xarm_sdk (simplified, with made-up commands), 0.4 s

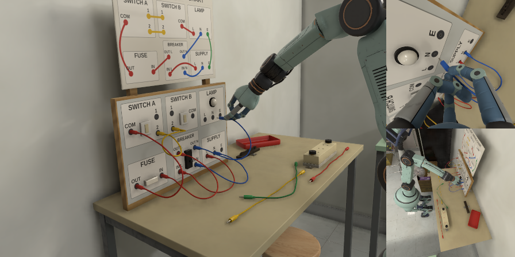R 562 -112 215, 71 12 -70, -71 12 -70, 12, tips 0 28 101, 7 -1 141, -7 0 141. Base. Camera -84 804 425, 65 -73 -21, -75 -66 -6
arm.set_servo_cartesian([562.0, -112.4, 214.7, -135.1, 9.7, -90.2])
arm.set_gripper_position(75)
arm.move_thumb(0.0, 27.9, 101.5)
arm.move_index(7.4, -0.6, 141.3)
arm.move_middle(-7.4, -0.3, 141.4)
base.move(0.0, 0.0, 0.0)

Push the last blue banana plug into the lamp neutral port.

arm.set_servo_cartesian([564.3, -112.6, 215.5, -134.3, 9.8, -89.9])
arm.set_gripper_position(64)
arm.move_thumb(0.0, 28.1, 100.8)
arm.move_index(-6.2, -2.5, 133.4)
arm.move_middle(5.7, -1.8, 134.4)
